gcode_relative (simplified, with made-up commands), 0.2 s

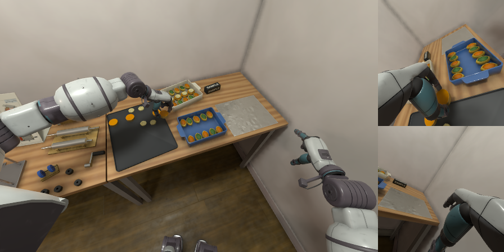R 515 -413 935, 56 -1 -83, 83 -2 56, 86, tips 21 -14 152, 22 130 153, 9 54 93. L 654 236 902, -2 4 -100, -73 68 4, 28, tips 22 -24 153, 22 -90 155, 9 -55 83. Base. Head 9 53. Camera 128 12 1519, 59 9 -80, 15 -99 0

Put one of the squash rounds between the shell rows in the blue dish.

T1 G91 G1 X0.0 Y0.0 Z0.0 A0.0 B0.0 C0.0 S85.8
T2 G91 G1 X-10.2 Y-46.2 Z-0.1 A0.7 B0.6 C-4.5 S12.9
